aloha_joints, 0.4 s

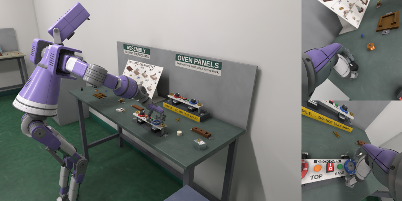R joints 95 94 -101 98 48 -38 65, 405 -563 861, -3 -1 -100, 83 -56 -2, 41, tips 15 9 116, 15 85 117, 6 44 71, -10 41 64. L joints 95 66 -101 60 141 -44 -79, 514 440 822, 0 0 -100, -71 70 0, 39, tips 15 -20 124, 24 -74 125, 6 -74 125, -10 -40 66. Torso joints 447. Base. Camera -406 -1476 1493, 60 71 -37, 76 -64 0
[1.651, 1.149, -1.771, 1.052, 2.458, -0.769, -1.373, 0.41, 0.015, -0.020, 0.124, 0.024, -0.074, 0.125, 0.006, -0.074, 0.125, -0.010, -0.040, 0.066, 1.657, 1.636, -1.763, 1.703, 0.844, -0.656, 1.133, 0.43, 0.015, 0.009, 0.116, 0.015, 0.085, 0.117, 0.006, 0.044, 0.071, -0.010, 0.041, 0.064, 0.447, 0.000, 0.000, 0.000]

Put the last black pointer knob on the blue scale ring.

[1.652, 1.149, -1.772, 1.054, 2.457, -0.769, -1.373, 0.31, 0.015, -0.022, 0.124, 0.024, -0.071, 0.125, 0.006, -0.072, 0.125, -0.010, -0.040, 0.066, 1.657, 1.635, -1.763, 1.702, 0.845, -0.656, 1.132, 0.42, 0.015, 0.009, 0.116, 0.014, 0.085, 0.117, 0.006, 0.044, 0.074, -0.010, 0.040, 0.065, 0.447, 0.000, 0.000, 0.000]
